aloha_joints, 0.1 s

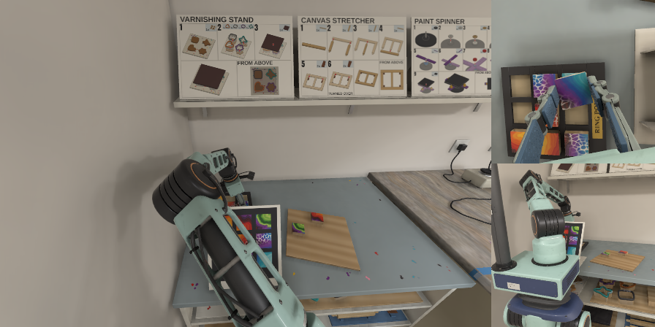R joints -44 60 -52 77 31 57 75, 639 79 977, 12 -28 -95, -98 -20 -6, 51. Torso joints 425. Base. Camera 10 127 1584, 85 -8 -52, -9 -100 0
[-0.769, 1.040, -0.904, 1.341, 0.537, 0.994, 1.304, 0.37, 0.425, 0.000, 0.000, 0.000]

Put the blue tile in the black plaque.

[-0.793, 1.119, -0.921, 1.208, 0.555, 1.101, 1.517, 0.30, 0.425, 0.000, 0.000, 0.000]
